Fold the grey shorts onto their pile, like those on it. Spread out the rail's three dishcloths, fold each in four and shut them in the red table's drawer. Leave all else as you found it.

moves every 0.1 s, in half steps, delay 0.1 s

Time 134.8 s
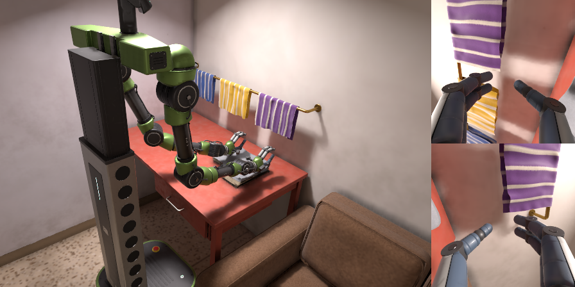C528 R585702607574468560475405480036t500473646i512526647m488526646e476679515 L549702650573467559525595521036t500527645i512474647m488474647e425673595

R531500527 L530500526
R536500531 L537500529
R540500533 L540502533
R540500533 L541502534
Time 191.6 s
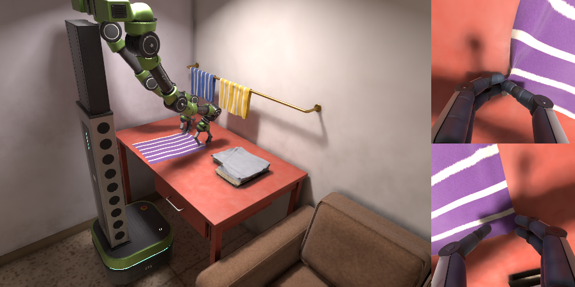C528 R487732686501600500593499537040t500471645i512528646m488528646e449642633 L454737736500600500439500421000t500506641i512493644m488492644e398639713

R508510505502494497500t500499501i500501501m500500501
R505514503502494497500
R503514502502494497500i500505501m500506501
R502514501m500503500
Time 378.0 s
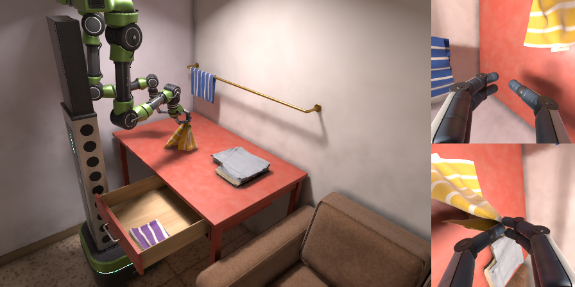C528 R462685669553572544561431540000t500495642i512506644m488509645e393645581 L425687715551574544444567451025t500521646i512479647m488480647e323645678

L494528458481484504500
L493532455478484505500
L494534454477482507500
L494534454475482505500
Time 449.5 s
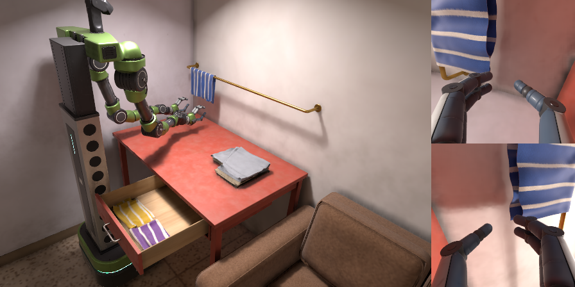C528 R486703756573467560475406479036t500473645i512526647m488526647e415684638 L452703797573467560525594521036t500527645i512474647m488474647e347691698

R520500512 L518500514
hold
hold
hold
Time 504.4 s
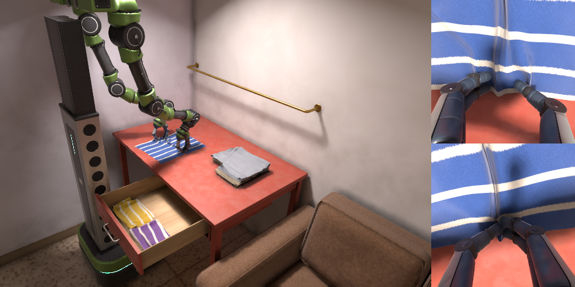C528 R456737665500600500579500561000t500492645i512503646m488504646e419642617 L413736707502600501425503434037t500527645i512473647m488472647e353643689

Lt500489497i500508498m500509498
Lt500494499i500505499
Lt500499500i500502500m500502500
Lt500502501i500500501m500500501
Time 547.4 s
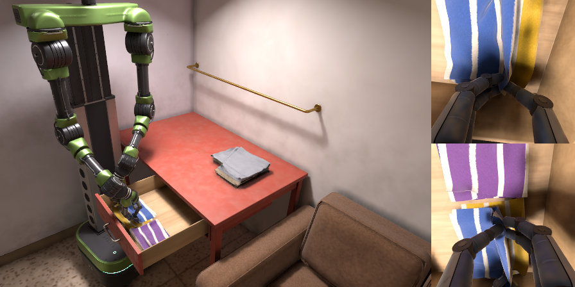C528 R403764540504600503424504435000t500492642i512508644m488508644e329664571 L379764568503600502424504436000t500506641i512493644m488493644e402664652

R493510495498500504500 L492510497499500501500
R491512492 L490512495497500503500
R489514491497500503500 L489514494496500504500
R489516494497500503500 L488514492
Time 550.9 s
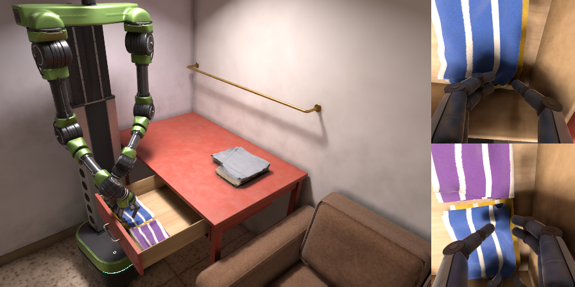C528 R399762536500600500424500435029t500477645i512522646m488522646e327664572 L375762565500600500424500435029t500524646i512478646m488478647e402664650

R493446495 L503444506
R492444494 L505446509
R491444492 L508444512
R491444492 L510444515
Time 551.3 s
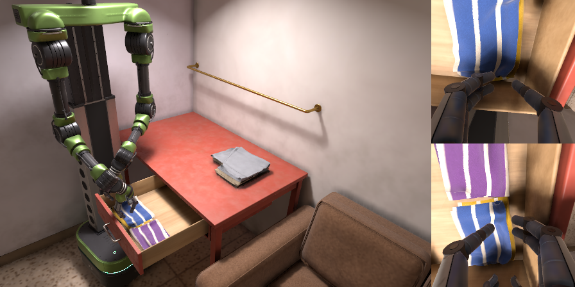C528 R398752535500600500424500435029t500477645i512522646m488522646e324663575 L376752566500600500424500436029t500524646i512478646m488478647e403664656

R491446492 L513444515
R491446492 L513448518
R493450493 L514452519
R493456493 L514458519
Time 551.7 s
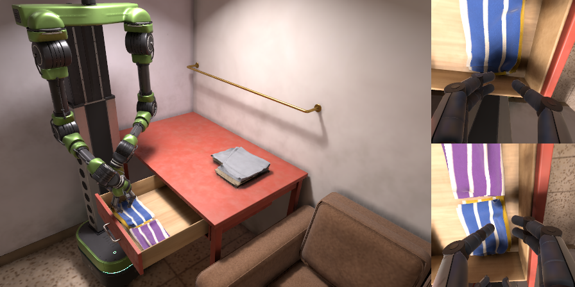C528 R396743533500600500424500435029t500477645i512522646m488522646e321663578 L378742568500600500424500435029t500524646i512478646m488478647e404663662

R493466495 L513466515
R495474497 L511476512
R496484498 L507484507
hold
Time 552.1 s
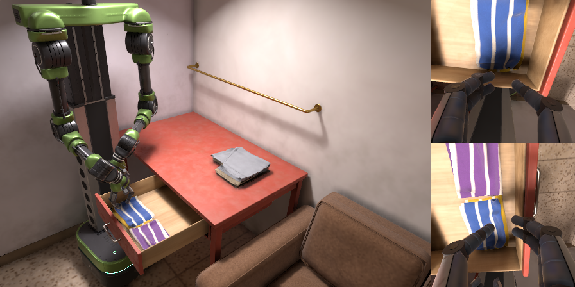C528 R395736532500600500424500435029t500477645i512522646m488522646e320663579 L380736571500600500424500435029t500524646i512478646m488478647e404663666

hold
hold
R496498498501502499500t500503500i500496500m500496500 L503498503t500504500i500496500m500496500
R492498494504506496500t500504500m500495500 L507494507500498500500t500506500i500494500m500494500
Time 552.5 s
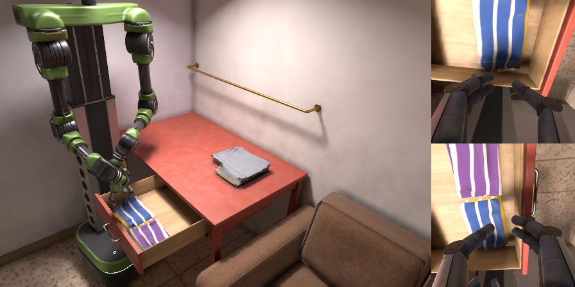C528 R395735532500600500424500435028t500477645i512522646m488522646e320663579 L381735571500600500424500435030t500524646i512477647m488477647e404663667

R482500486507510493500i500496500 L513490512500496500500t500505500
R476500482509512489500t500504500i500495500m500495500 L519486518500494500500
R467502475512516487500t500504500m500495500 L527482521500494500500
R463502471515518484500i500495500m500495500 L531476526500492500500
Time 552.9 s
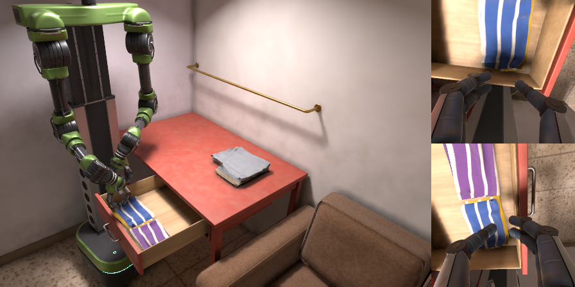C528 R392735529505600505420507440018t500481645i512517646m488516646e321663580 L384733573500600500425500434040t500529646i512472647m488472647e404662669

R461504468515520484500t500504500i500495500m500495500 L538474530500490500500
R462504467517520483500t500504500i500495500m500495500 L543470534500488500500
R462506470517522483500t500504500i500495500m500495500 L549470537500488500500
R465506470517522483500t500504500i500495500m500495500 L550470538500486500500
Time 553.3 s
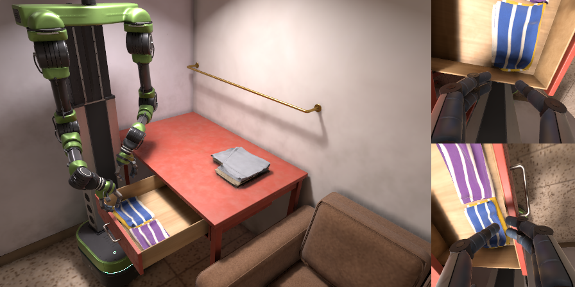C528 R386736524517598514415521452008t500486645i512512646m488511647e323663582 L391729579500600500429500429040t500529646i512472647m488472647e402661676

R463508471517522483500t500504500i500495500m500495500 L550472538500486500500
R463510471518522481500t500504500i500495500m500495500 L550474541501486499500
R463514471518524481500t500504500i500496500 L550474541501486499500
R465520470520526480500t500504501m500498500 L552476540500486497500
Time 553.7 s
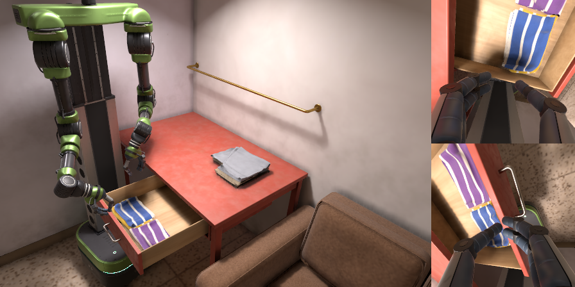C528 R380737519530593521413536467000t500491645i512506647m488505647e326663580 L400724586499600500436499423040t500529646i512472647m488472647e398659683

R466526471521526481500t500501499i500498499m500498499 L552476540500488497500
R469530474520524480500t500508496i500492497m500493497 L552478540501488499500
R478532482518524481500t500516491i500486493m500486493 L552478540500488500500
R488536489517522483500t500522488i500482491m500482491 L552480540500486500500
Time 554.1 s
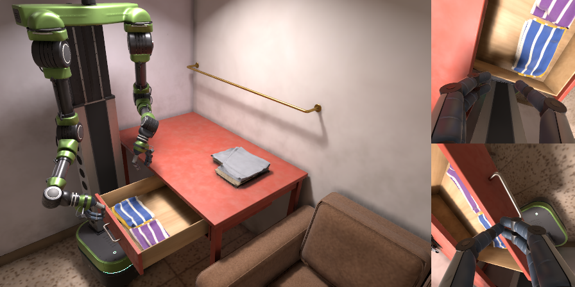C528 R374743513547584527415552488000t500495644i512502645m488502646e329664572 L410719593499600500443499418040t500529646i512472647m488472647e388656688

R496540496515520487500t500515492i500488494m500488494 L551482543501486499500
R501542499513516488500t500507497i500494497m500494497 L550482541501488499500
R504542502510514491500t500500499i500499500m500499500 L545484538501488499500
R507538505509510492500t500497501i500501501m500501501 L541486533501490499500
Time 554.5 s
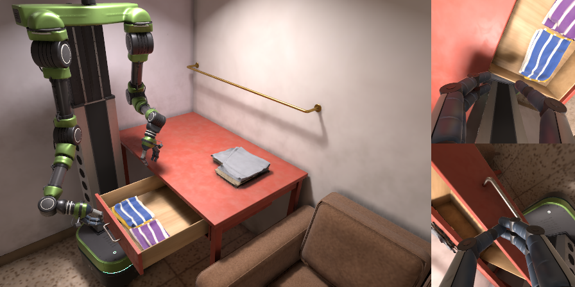C528 R374749513556578528419558501000t500496643i512501645m488501646e329664566 L418716600499600500449499414040t500529646i512472647m488472647e381655687

R512530511i500501500m500501500 L535490528501492499500
R516520515 L528492523500494500500
R515512516 L522494518500494500500
R512508513 L515494514
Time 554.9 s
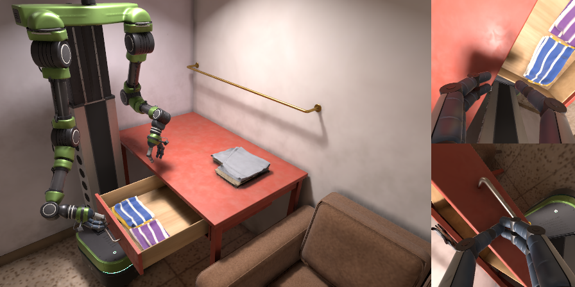C528 R376754514559575529420560505000t500494644i512503646m488503646e329663561 L424714604499600500453500412040t500529646i512472647m488472647e375654684

L508496509
R504500504
hold
Rt500501500
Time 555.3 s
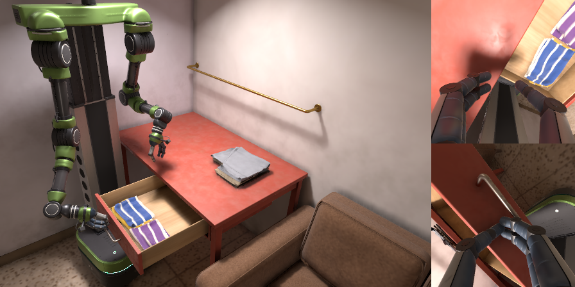C528 R378755515559575529420560505000t500494644i512503646m488503646e329663562 L426714605500600500454500411040t500529646i512472647m488472647e373654682

hold
Ri500499500m500499500
R501498501
R504500504
R507500507
R511500509500502497500
R513498512
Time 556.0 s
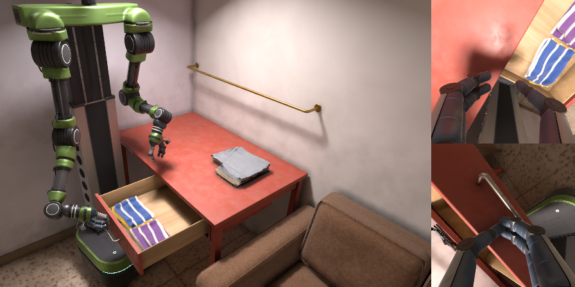C528 R379755516559575529420560505000t500494644i512503646m488503646e329663563 L426714605500600500454500411040t500529646i512472647m488472647e373654683

R516498515
R520498520
R523500523m500497500
R528502529501500499500m500496499
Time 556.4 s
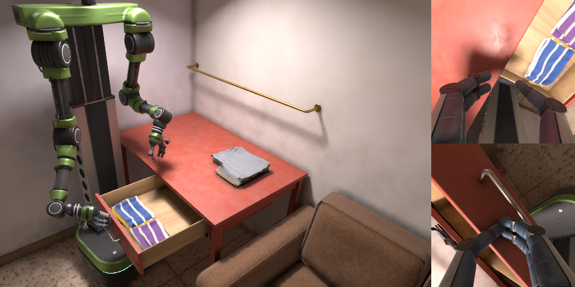C528 R381754518560575528421561506000t500495644i512503646m488504647e329663565 L425714605500600500454500411040t500529646i512472647m488472647e373654683

R532500530
R535500533
R538500536501500499500
R539500538 L501500501
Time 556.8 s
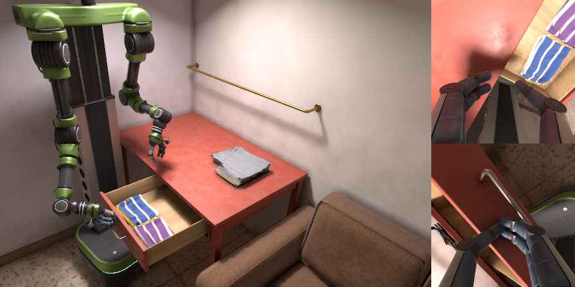C528 R386755522560575528421561506000t500494644i512503646m488504647e329664568 L425714605500600500454500411040t500529646i512472647m488472647e373654682

R543500539502500496500
R544500541i500498500
R544500541
R544500541t500501500
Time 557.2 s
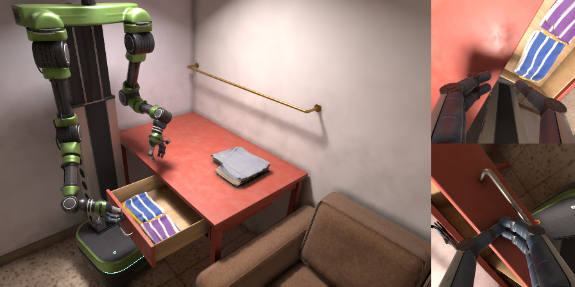C528 R393755528561574529422562506000t500494644i512503646m488504647e329664572 L426714605500600500454500411040t500529646i512472647m488472647e373654682

R544500541503500497500
R546500542i500499499
R546500542502500496500
R543500542
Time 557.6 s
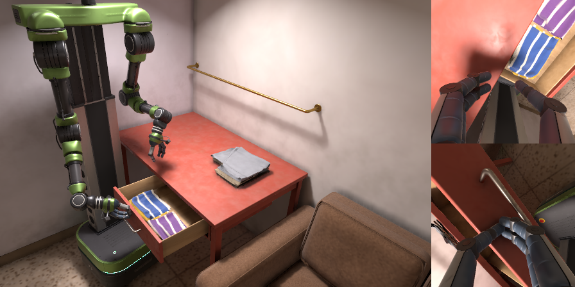C528 R400755534561573530422563507000t500494645i512502647m488504647e328664574 L426714605500600500454500411040t500529646i512472647m488472647e373654682

R543500542
R543500542
R544500541503500497500
R544500541
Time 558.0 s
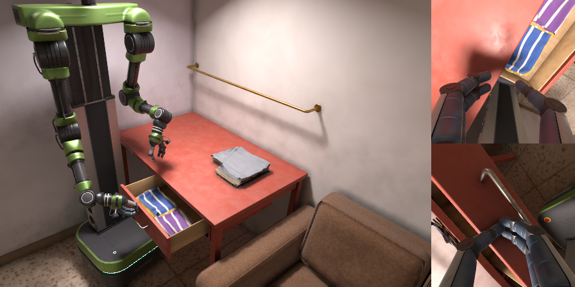C528 R408755540562573529423563506000t500494645i512503646m488504647e326664575 L426714605500600500454500411040t500529646i512472647m488472647e373654682

R544500541502500496500
R544500541
R544500541502500496500
R544498541
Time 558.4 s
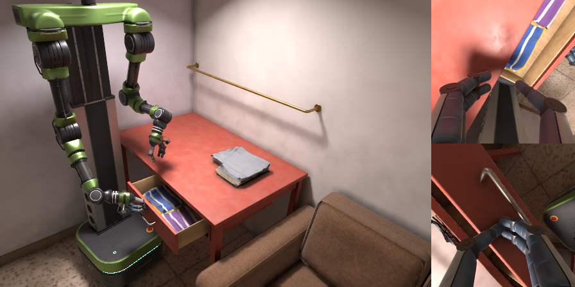C528 R416755547563571530424565507000t500494645i512503646m488503647e326664574 L426714605500600500454500411040t500529646i512472647m488472647e373654682

R544498541
R544498541501500499500
R544500541
R544500541502500496500
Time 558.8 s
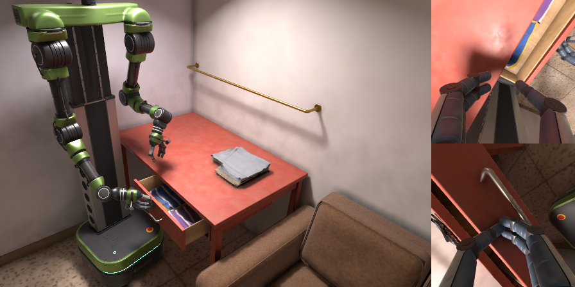C528 R423755553564571530425565507000t500494645i512503646m488504647e327664572 L426714605500600500454500411040t500529646i512472647m488472647e373654682

R544500541
R544498541
R544498541501500499500
R543498539
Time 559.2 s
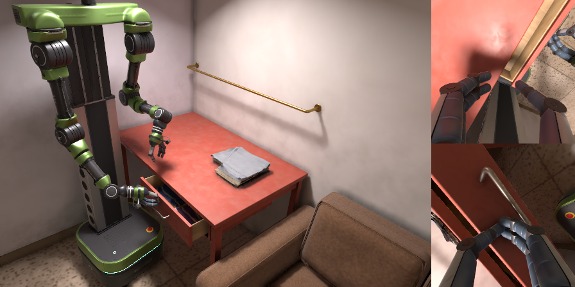C528 R431755559565569530426566508000t500494645i512503646m488503647e330664570 L426714605500600500454500411040t500529646i512472647m488472647e373654682

R540498536
R538498533500500497500
R535498530
R532498527
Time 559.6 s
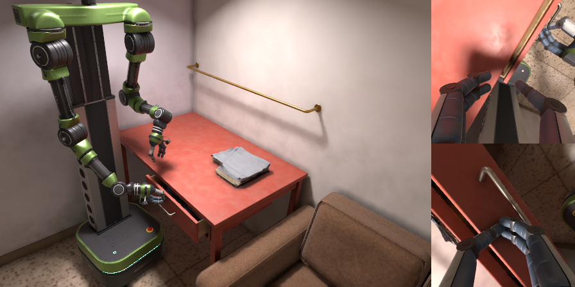C528 R438755565565569531426567508000t500494645i512503646m488503647e334663569 L426714605500600500454500411040t500529646i512472647m488472647e373654682

R528498526501500499500
R526498523
R524498521
R520498517500498497500
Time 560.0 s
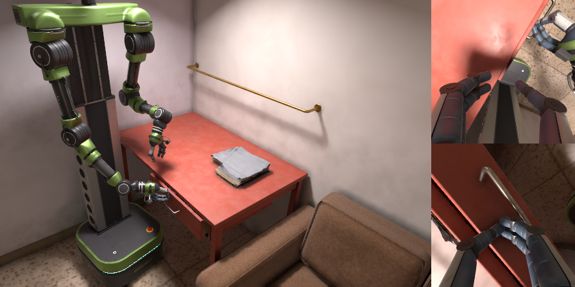C528 R442755569566568531426567509000t500494645i512503646m488503647e339663568 L426714605500600500454500411040t500529646i512472647m488472647e373654682

R517498517
R513498512
R512498511501500499500
hold
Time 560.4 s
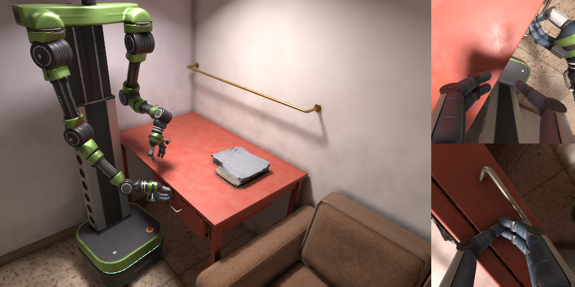C528 R445755571566568531427568508000t500494645i512503646m488503647e342663568 L426714605500600500454500411040t500529646i512472647m488472647e373654682

hold
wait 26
R504496504
R505496506
R507498507
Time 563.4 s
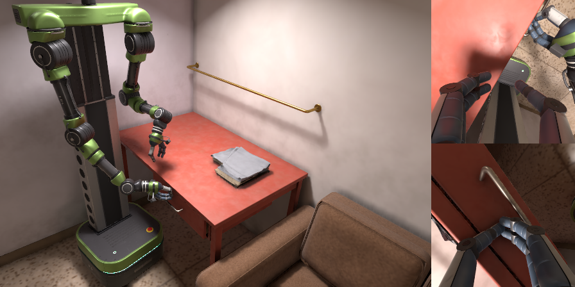C528 R446755572566568532427568509000t500494645i512503646m488503647e343663568 L426714605500600500454500411040t500529646i512472647m488472647e373654682

R509498508
R509498508
R509498508
R507498507
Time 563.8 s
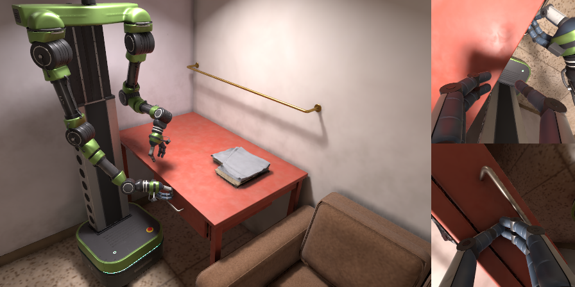C528 R447755573566568532427568509000t500494645i512503646m488503647e344662568 L426714605500600500454500411040t500529646i512472647m488472647e373654682

R507496507
R509496508t500502499i500498499m500496499
Rt500503498i500497498m500495498
hold
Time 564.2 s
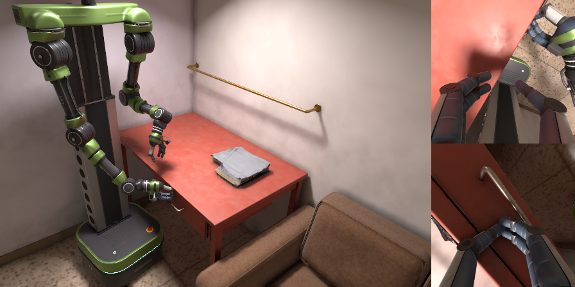C528 R447755573567568532427568509000t500495644i512503646m488503647e344662568 L426714605500600500454500411040t500529646i512472647m488472647e373654682

R508498509t500502499i500497499 L500500503
hold
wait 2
R505496506 Lt500508500i500492500m500492500
R501496501 L500498503t500516500i500484500m500483500
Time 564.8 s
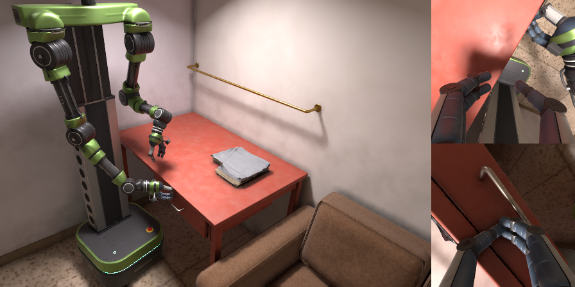C528 R447755573567567532427568509000t500496644i512503646m488503646e344662568 L426714605500600500454500411040t500529646i512472647m488472647e373654682

R497496497 L500496500t500523500i500477500m500476500
R491496492t500499500i500499499m500497499 L500494500
R481496485m500499499 L499492499i500489500
R473496479i500500499m500500499 L497492497
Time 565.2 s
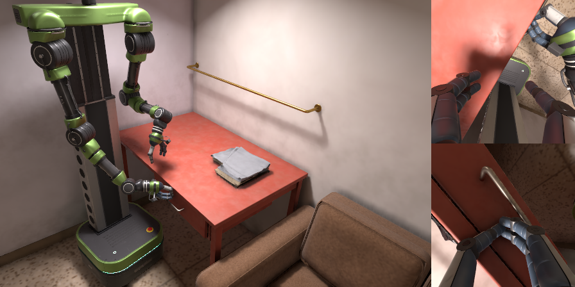C528 R447755573567567532427568509000t500495644i512502646m488502646e343662568 L426714605500600500454500411081t500550646i512452647m488451647e374654683

R467494475t500489503i500512503m500512502 L496490496
R463492471499500501500t500473504i500534504m500533503 L498488494t500501500
R459488469496498504500t500461502i500547501m500545501 L498486494
R457482466494496508500t500463499m500535500 L497486494
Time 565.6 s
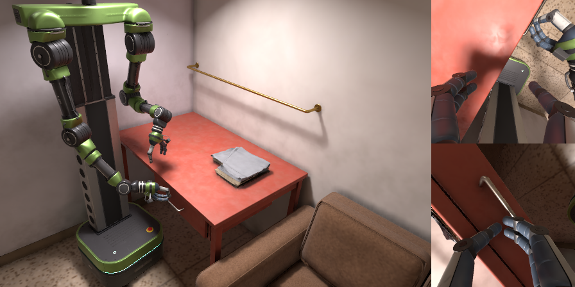C528 R442754569566568532427568509013t500484647i512514648m488514648e337663568 L426712605500600500454500411089t500553646i512448647m488447647e374654683

R454472469491496511500t500475498i500523497m500524498 L497486494
R451464469489496512500t500487498i500510498m500512498 L497486494
R449460470489496512500 L499486496
R451456469492494512500 L499484496
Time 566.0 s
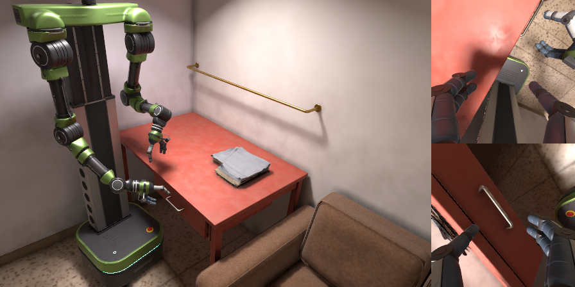C528 R434750563562573530423564503086t500448646i512551647m488550648e326664572 L425710603500600500454500411089t500554646i512448647m488447647e375655683

R449456470492494512500 L500484494
R449456470489494512500 L499486493
R451456472489492512500 L499486493
R452456473489490512500 L497486494
